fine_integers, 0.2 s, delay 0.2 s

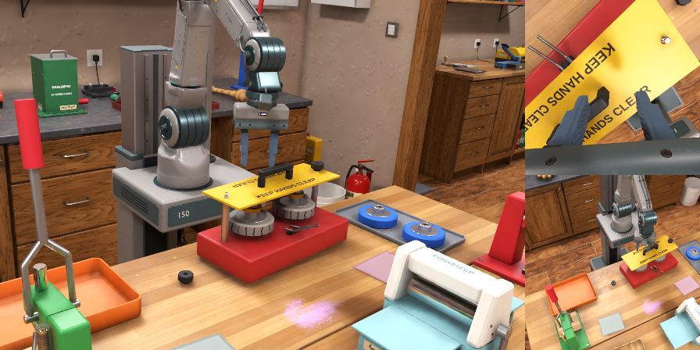R 440 -51 229, 1 -1 -100, -51 -86 0, 49. Base. Camera 1319 -788 599, -72 61 -33, 63 77 7
43976,-5147,22935,30235,-8225,214,4857,0,0,0

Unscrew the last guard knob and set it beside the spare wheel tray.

43150,3067,23105,28765,-12739,168,4857,8,0,-2
